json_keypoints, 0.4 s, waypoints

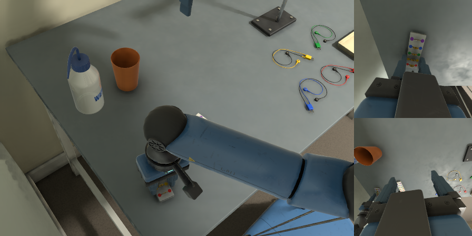R 657 45 223, 0 0 -100, 0 -100 0, 94. L 431 368 27, 0 0 -100, -28 -96 0, 34. Camera 228 581 707, 37 -43 -82, -69 -72 7
{"right": {"points": [657.3, 45.3, 343.2, 657.3, 102.2, 223.2, 657.3, -11.8, 223.2]}, "left": {"points": [431.5, 367.4, 147.3, 423.7, 341.8, 27.2, 439.2, 394.0, 27.4]}}

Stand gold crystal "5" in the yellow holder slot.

{"right": {"points": [657.3, 45.2, 343.2, 657.3, 102.1, 223.2, 657.3, -11.9, 223.2]}, "left": {"points": [431.6, 366.9, 178.8, 423.9, 341.3, 58.7, 439.3, 393.5, 58.9]}}
